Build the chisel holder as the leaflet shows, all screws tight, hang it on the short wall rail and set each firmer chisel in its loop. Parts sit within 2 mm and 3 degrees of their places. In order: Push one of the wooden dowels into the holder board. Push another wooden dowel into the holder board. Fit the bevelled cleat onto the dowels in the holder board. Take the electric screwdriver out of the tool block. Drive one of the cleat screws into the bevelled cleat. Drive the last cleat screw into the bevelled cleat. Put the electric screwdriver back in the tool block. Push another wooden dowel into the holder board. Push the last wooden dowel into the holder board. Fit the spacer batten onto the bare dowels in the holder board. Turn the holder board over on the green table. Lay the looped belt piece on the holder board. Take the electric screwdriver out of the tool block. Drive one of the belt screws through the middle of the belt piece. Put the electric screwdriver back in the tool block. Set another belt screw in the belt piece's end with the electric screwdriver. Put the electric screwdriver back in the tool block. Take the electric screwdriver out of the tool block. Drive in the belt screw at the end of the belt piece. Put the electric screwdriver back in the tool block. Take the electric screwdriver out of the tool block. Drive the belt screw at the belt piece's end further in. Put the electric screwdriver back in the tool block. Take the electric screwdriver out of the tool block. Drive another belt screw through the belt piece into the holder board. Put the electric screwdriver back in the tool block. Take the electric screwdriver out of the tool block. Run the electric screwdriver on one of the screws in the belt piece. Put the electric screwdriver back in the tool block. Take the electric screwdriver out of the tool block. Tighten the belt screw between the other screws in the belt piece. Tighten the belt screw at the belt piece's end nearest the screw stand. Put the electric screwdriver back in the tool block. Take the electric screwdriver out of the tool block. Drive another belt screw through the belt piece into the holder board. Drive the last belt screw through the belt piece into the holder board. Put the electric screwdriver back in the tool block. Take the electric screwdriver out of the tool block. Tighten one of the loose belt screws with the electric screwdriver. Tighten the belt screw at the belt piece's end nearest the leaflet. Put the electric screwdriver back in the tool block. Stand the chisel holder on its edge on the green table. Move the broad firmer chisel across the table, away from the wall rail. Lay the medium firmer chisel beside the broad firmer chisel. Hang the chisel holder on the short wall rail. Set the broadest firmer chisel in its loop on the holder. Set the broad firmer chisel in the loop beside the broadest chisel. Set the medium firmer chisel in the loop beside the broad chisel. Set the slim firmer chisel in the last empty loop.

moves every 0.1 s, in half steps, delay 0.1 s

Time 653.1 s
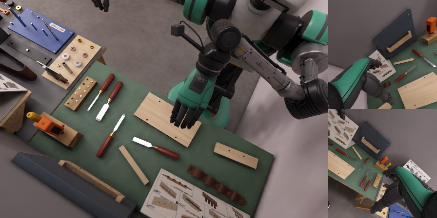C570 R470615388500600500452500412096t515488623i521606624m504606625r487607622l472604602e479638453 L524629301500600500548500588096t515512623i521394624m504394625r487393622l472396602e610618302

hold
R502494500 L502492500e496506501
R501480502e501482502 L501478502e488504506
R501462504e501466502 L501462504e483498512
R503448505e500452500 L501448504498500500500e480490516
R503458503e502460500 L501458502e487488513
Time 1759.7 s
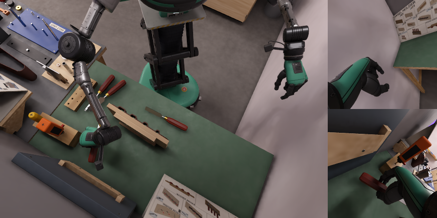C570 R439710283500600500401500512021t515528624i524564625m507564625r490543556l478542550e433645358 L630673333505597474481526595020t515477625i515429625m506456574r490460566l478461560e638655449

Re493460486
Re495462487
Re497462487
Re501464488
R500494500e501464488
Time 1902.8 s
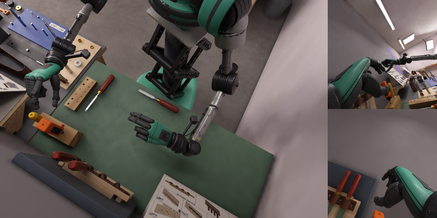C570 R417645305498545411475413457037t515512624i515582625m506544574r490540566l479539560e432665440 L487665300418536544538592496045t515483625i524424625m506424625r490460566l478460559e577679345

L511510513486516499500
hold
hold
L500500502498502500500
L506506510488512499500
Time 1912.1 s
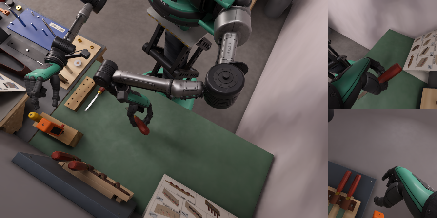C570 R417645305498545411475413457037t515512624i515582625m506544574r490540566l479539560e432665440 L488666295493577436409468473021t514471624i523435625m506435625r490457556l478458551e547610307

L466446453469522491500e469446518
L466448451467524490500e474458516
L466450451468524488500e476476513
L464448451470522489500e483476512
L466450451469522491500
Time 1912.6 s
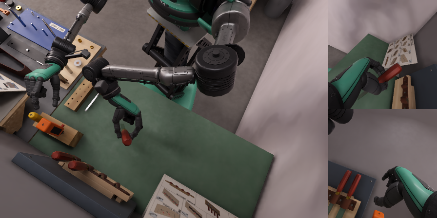C570 R417645305498545411475413457037t515512624i515582625m506544574r490540566l479539560e432665440 L479652282484557419404473501021t514471624i523435625m506435625r490457556l478458551e539598311

L466452451467524490500
L466450451467524490500
L464450451469524491500
L467450449469522491500
L467450449467522490500t503481494
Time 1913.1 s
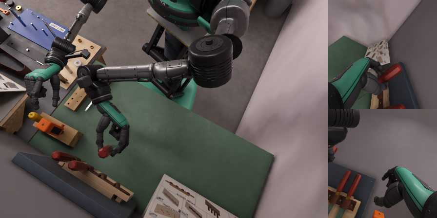C570 R417645305498545411475413457037t515512624i515582625m506544574r490540566l479539560e432665440 L469638268471535411404486526021t514471624i523435625m506435625r490457556l478458551e536593314

L467456449469522491500
L464478444477518493500
L466500443485512494500
L478510462492508498500
L491508486
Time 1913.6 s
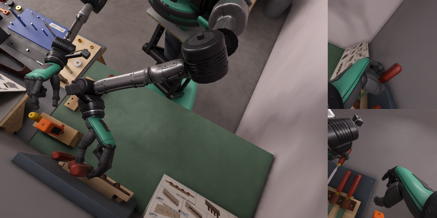C570 R417645305498545411475413457037t515512624i515582625m506544574r490540566l479539560e432665440 L460629253458517411409501542022t515471624i523435625m506435625r490457556l478458551e532592316

hold
hold
hold
hold
hold
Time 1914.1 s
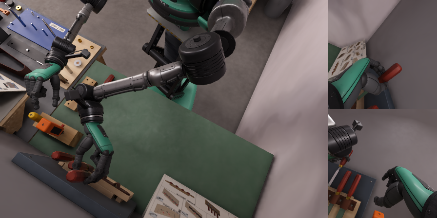C570 R417645305498545411475413457037t515512624i515582625m506544574r490540566l479539560e432665440 L459630252457515411410502544022t515471624i523435625m506435625r490457556l478458551e531593316

hold
L501508502500502500500
L503516503498504501500
L502514500
hold
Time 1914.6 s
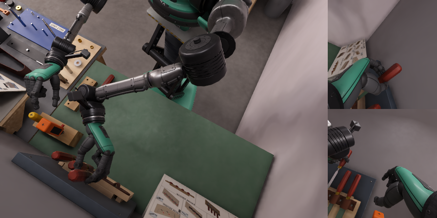C570 R417645305498545411475413457037t515512624i515582625m506544574r490540566l479539560e432665440 L459632252455515412411502546022t515471624i523435625m506435625r490457556l478458551e532594315

hold
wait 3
L502500500
L502502500
L500506500
L500508502
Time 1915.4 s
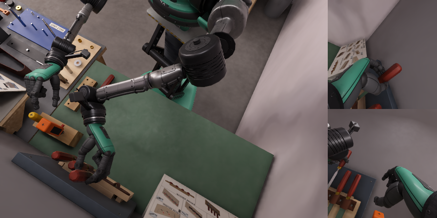C570 R417645305498545411475413457037t515512624i515582625m506544574r490540566l479539560e432665440 L459633252455514412411501546022t515471624i523435625m506435625r490457556l478458551e532595315

L500508502
L501506502
L502506500
hold
hold
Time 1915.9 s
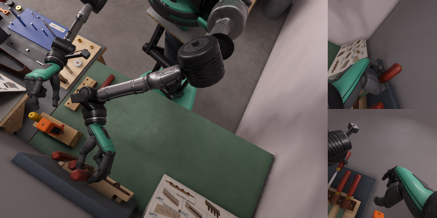C570 R417645305498545411475413457037t515512624i515582625m506544574r490540566l479539560e432665440 L459635252455514412411501546022t515471624i523435625m506435625r490457556l478458551e531596315

hold
hold
L500500500m500504499
Lt500497500i500502500m500502500
Lt498511506i501497503m501498504r500503510l501503509
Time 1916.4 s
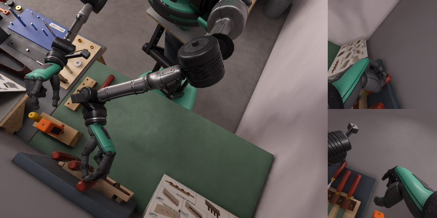C570 R417645305498545411475413457037t515512624i515582625m506544574r490540566l479539560e432665440 L459635252455514412411501546000t517454619i522443623m505444622r490457556l478458551e531596315

Lt499509505i501498502m501499503
Lt499504503i501501501m501501502r500502508
Lt500497501i501504500m500505500
L503502505t500504500i500499500m500497500
L523518524502504499500t500511500i500492500m500489500
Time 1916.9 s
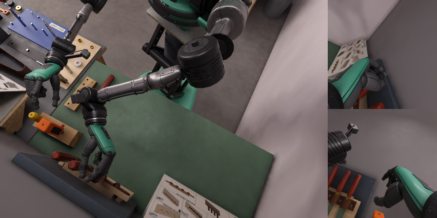C570 R417645305498545411475413457037t515512624i515582625m506544574r490540566l479539560e432665440 L459635252455514412411501546001t515460624i524443625m507446625r490460566l479461560e531596315

L543536543505510497500t500516500i500486500m500484500
L545556537510518494500t500518500i500483500m500483500
L531570517515526489500m500488500
L518578502519532488500
L513578499519532488500
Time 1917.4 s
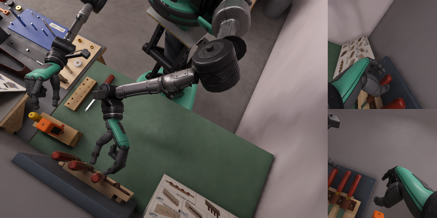C570 R417645305498545411476413457037t515512624i515582625m506544574r490540566l479539560e432665440 L466647259445522419417502556040t515480624i524425625m507426625r490460566l479461560e540595311

L507568496517528490500
L501556494512522491500e534522487
L492536490507514496500e516522491
L485522484e495520497
L480514481
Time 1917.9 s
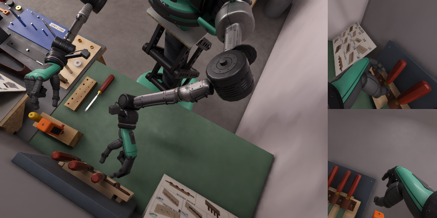C570 R417645305498545411476413457037t515512624i515582625m506544574r490540566l479539560e432665440 L467663258432537437432500573044t515483624i524424625m507423625r490460566l479461560e549600308

L480510481
L484504488
L490500498
L495500503
L497500503
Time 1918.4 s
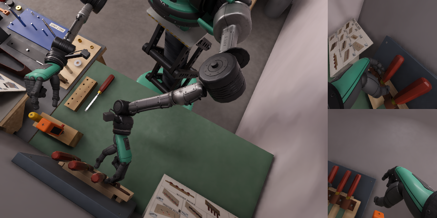C570 R417645305498545411475413457037t515512624i515582625m506544574r490540566l479539560e432665440 L462666254432537437432500574044t515483624i524424625m507423625r490460566l479461560e545603308

L495500503
L495500503
L495500503
L495498503
L493498504
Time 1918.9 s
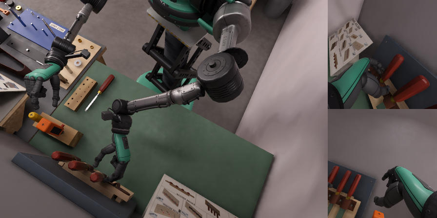C570 R417645305498545411475413457037t515512624i515582625m506544574r490540566l478539560e432665440 L461666255432537437432500573044t515483624i524423625m507423625r490460566l479461560e544603309

L493500504
hold
hold
hold
hold
